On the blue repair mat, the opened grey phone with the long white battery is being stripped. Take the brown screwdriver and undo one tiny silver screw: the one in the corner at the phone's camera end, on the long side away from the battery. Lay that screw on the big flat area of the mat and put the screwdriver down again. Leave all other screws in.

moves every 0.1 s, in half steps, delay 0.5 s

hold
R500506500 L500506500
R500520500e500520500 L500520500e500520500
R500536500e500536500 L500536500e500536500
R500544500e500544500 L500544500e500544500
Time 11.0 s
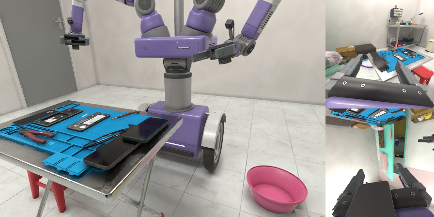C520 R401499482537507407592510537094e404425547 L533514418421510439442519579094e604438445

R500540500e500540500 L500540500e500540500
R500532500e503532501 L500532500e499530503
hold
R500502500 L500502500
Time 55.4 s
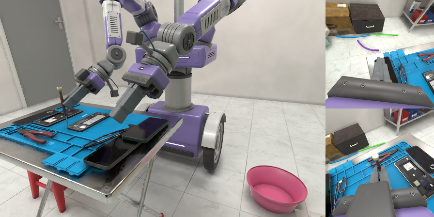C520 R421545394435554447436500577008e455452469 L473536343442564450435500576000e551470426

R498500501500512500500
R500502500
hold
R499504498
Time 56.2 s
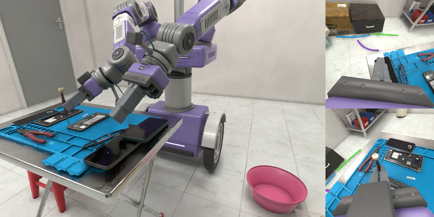C520 R422546394417555490487499599008e467476465 L473536343442564451435500576000e551470426

hold
R501506502498500501500
R503510501
R503510501500496500500
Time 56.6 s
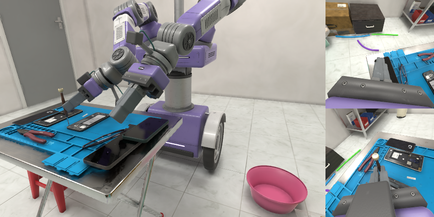C520 R422546394417555489487499599008e467477465 L473536343442564450435500576000e551470426

R501510502500492500500
R501510502501486497500
R499510503501480497500
R499510503501472497500
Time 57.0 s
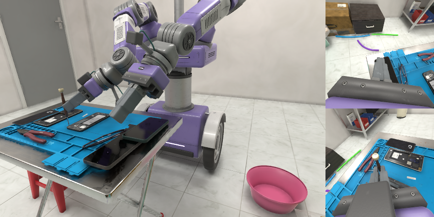C520 R422546394417554489487500599008e467477465 L473536343441564450435500576000e551470426

R499510503501466497500
R499508503502460496500
R499508505503454498500
R499508505502448499500
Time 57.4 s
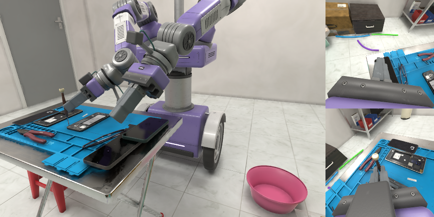C520 R422547394417553482479500598008e466473465 L473536343441564450435500576000e551470426

R499508505502444499500e456458519
R499510505503442498500e438468525
R498510504503442498500
R499510505503442498500
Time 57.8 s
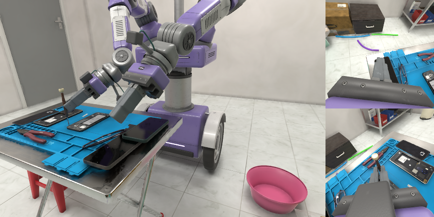C520 R422547394425553461454501589008e462461466 L473536343441564450436500576000e551470426

R499510505503440498500
R498510504503440498500
R499510503503440498500
R500510504504446500500e409528561
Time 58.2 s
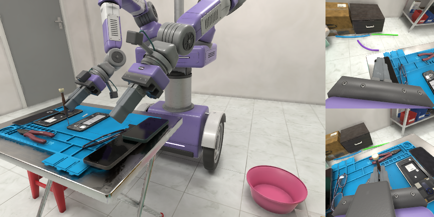C520 R422547394447553434422500563008e453451470 L473536343441564451436500576000e551470426

R500510504504452500500e413540565
R500510504502460499500
R498510504502470499500
R499510503503478501500
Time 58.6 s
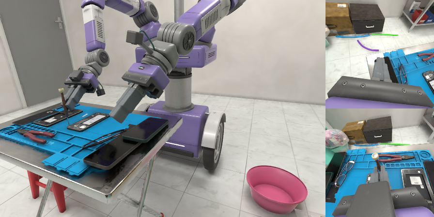C520 R421547394480553417403500524008e435450478 L473536343441564450436500576000e551470426

R498508504503482501500e472538531
R497508502503484501500e483528519
R497508502503484501500e495518503
R497508502503484501500e507502489
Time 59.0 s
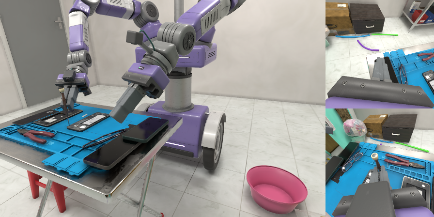C520 R421547394508553415400501491008e417458492 L473536343441564450436500576000e551470426

R497510502503480501500e526486469
R496508500501468502500e540490450
R496508500504458502500
R498508501504458502500
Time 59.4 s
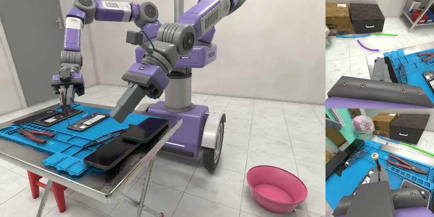C520 R421547394519553417402500478008e411465499 L473536343442564450435500576000e551470426

R499508503504464502500
R499508503503472501500
R501508502503478501500
R501508502501484502500
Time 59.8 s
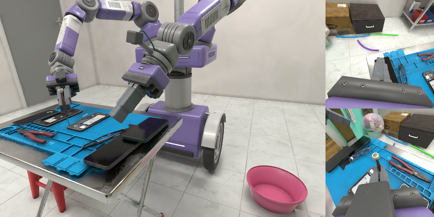C520 R420547394535552422409500459008e415464493 L473536343441564450435500576000e551470426

hold
R501508502503496501500
hold
hold
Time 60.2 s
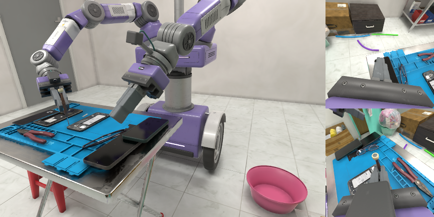C520 R420547394553553434422500438008e422472486 L473536343442564450435500576000e551470426

R501502502
R502494499501502502500
R501494497501506502500
R500494500500514500500
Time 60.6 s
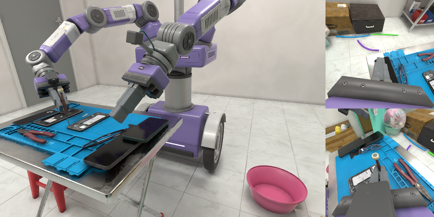C520 R420547394556553437425500433008e423478485 L473536343442564450435500576000e551470426

R501498502499526498500
R498498501500538500500
R500498500500544500500e467450538
R500500500500548500500
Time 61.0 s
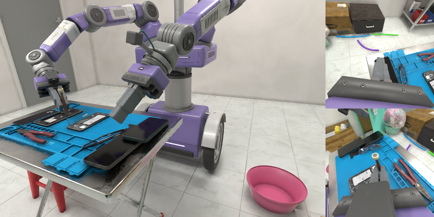C520 R420546394555554436425500434008e423476485 L473536343442564451435500576000e551470426

R501500502500544500500
R499500503501532502500e462520546
R503500505502518499500e476520530
R507500500501512497500e495502508
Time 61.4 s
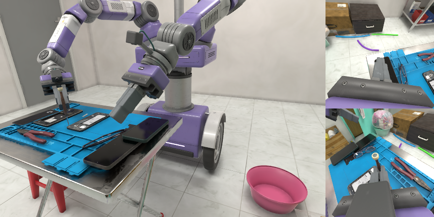C520 R420545394540553425412500453008e420466488 L473536343441564451436500576000e551470426

R503500501500514500500e509484488
R502500499501516502500e521468476
R497502499501518502500
R497500499500518500500
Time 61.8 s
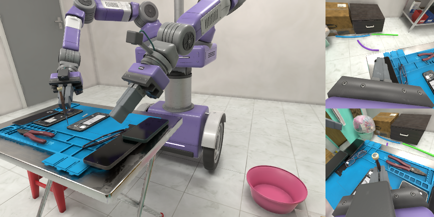C520 R420545394518554417402500479008e411465499 L473536343442564451436500576000e551470426

R497498499500516500500
R497500499500516500500
R500502500500518500500
R502500499500532500500
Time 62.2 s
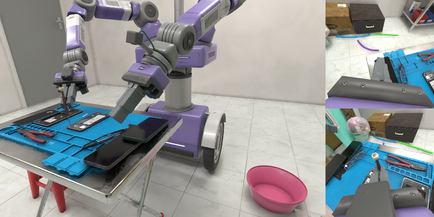C520 R422546394509554416401501489008e412462498 L473536343442564450435500576000e551470426

R502498499500548500500
R502498499501558502500
R500502500501566502500e598490437 L500500500
R499502498501572502500
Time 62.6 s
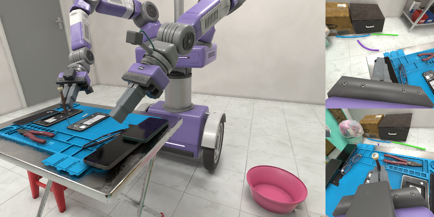C520 R421546394499554416400501502008e418456491 L473536343442564450435500576000e551470426

R501500497501576502500e588520452
R503500498500578500500
R504504500500576500500
R506504499500570500500
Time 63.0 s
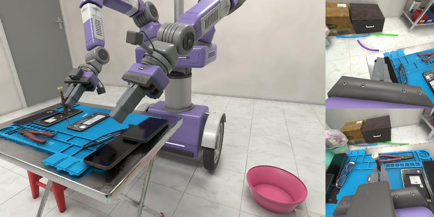C520 R421545394469554422407501537008e432450480 L473536343442564451435500576000e551470426

R506504499502560499500
R503504501502550499500
R503504501499536498500
R502502499497522499500
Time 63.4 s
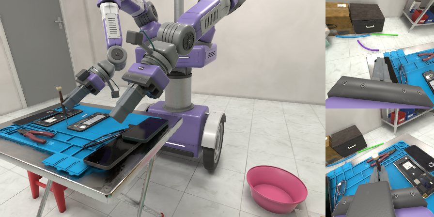C520 R421545394432554450441500581008e451454470 L473536343442564450435500576000e551470426

R500500500498512501500
R500502500
hold
R499502498
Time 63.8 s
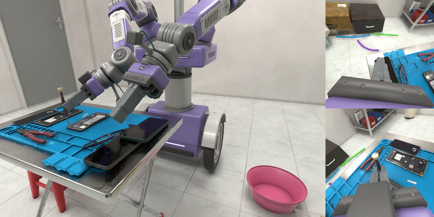C520 R422546394418554483479499598008e462470465 L473536343442564450435500576000e551470426

hold
R500502500
hold
hold
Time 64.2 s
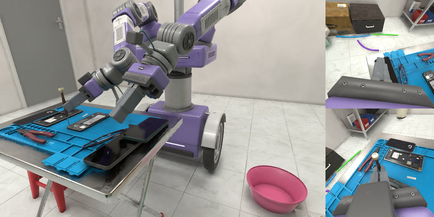C520 R422547394417554489487500599008e466477465 L473536343442564451435500576000e551470426

R498500501
R498496501
hold
hold
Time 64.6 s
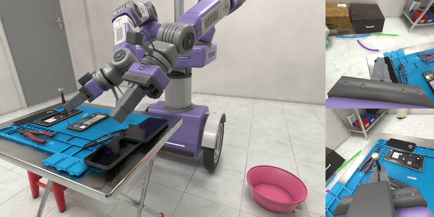C520 R422547394416554489487500599008e466478465 L473536343442564450435500576000e551470426

R500502500
hold
R500504500
hold
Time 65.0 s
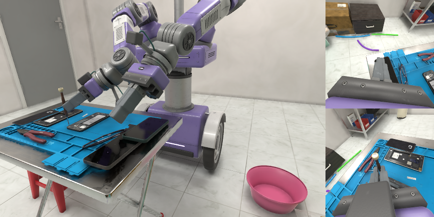C520 R422546394417554489487501599008e466477465 L473536343442564451435500576000e551470426

hold
hold
R500506500
R503510501501500502500
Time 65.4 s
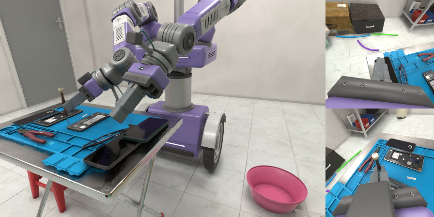C520 R422546394417554489487500599008e466477465 L473536343442564451435500576000e551470426

R503510501501496502500
R501510502502492499500
R499508503501486497500
R499508503501480497500
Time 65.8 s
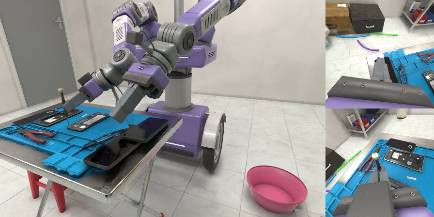C520 R422547394416554489487500599008e466477465 L473536343442564450435500576000e551470426

R499508503501472497500
R499508503501466497500
R499508503501460497500
R498508504502454496500
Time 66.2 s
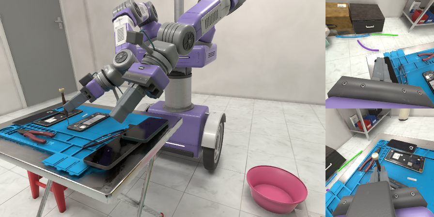C520 R422547394416552485483500599008e466476465 L473536343441564450435500576000e551470426

R498508504503448498500
R499508505502446499500e452460521
R499508505502444499500
R498508504503442498500
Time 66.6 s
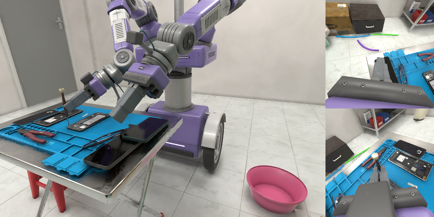C520 R422547394421552467461501592008e461465466 L473536343441564450436500576000e551470426

R498508504503440498500
R498510504503440498500
R498510504503440498500
R499508503503440498500
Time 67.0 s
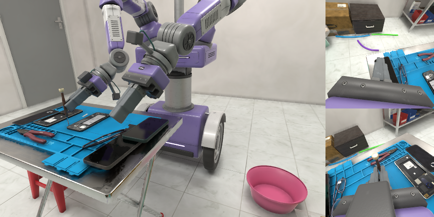C520 R422547394439552440430500571008e453454469 L473536343441564450435500576000e551470426

R500510504502446499500e411532562
R500510504502454499500e418544565
R499510503503460501500
R498508504503468501500
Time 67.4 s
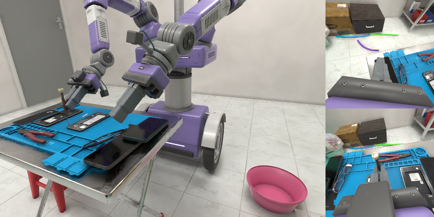C520 R421547394467552421408500539008e438451477 L473536343441564450435500576000e551470426

R502510503503476498500
R498508501502482499500
R494508501501484502500e488528514
R492508502501484502500e511490484
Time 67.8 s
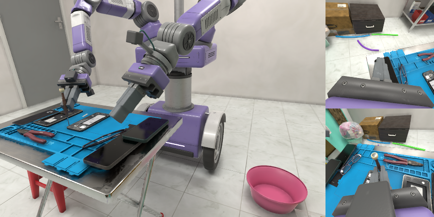C520 R421547394502552415400501498008e420457490 L473536343441564450435500576000e551470426

R497508502503482501500
R497508499503472501500
R497508499503460501500
R498508501504458502500
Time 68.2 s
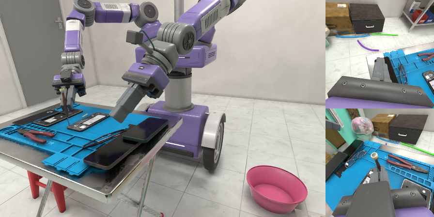C520 R421547394517552416402501481008e409468501 L473536343441564450435500576000e551470426

R499508503504462502500
R499508503504468502500
R500508500502474503500
R500508500501482502500
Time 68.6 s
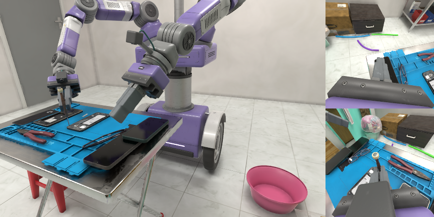C520 R420547394532551420407500463008e414465495 L473536343441564450436500576000e551470426

R501508502503488501500
hold
R501508502501498502500
hold
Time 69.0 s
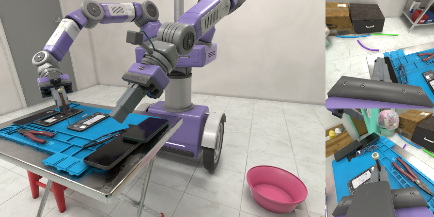C520 R420547394552552432420500440008e421472487 L473536343442564450435500576000e551470426

hold
R500500500
R499494498
R499494498502506499500
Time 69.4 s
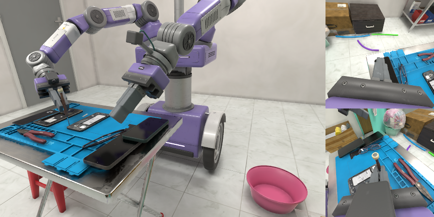C520 R420547394556552436425500434008e423478485 L473536343441564450435500576000e551470426

R502494499500514500500
R500498500500526500500
R500498500500536500500
R500498500500544500500e465450539
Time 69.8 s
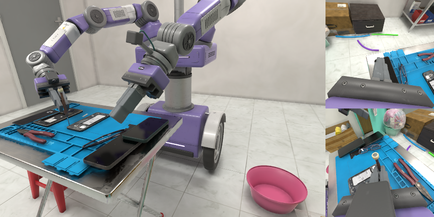C520 R420547394556553436425500434008e423478485 L473536343442564451435500576000e551470426

R500498500498550501500
R501500502500544500500
R500500504503528501500e463520548
R504502502503516501500e479518531
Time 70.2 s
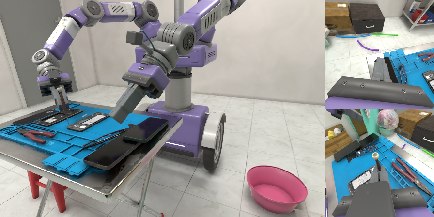C520 R420546394547553429416501445008e421470487 L473536343441564451436500576000e551470426

R505500501499512498500e493506511
R503500501499512498500e502494496
R502502499500514500500e512478486
R499500498501516502500e521466476
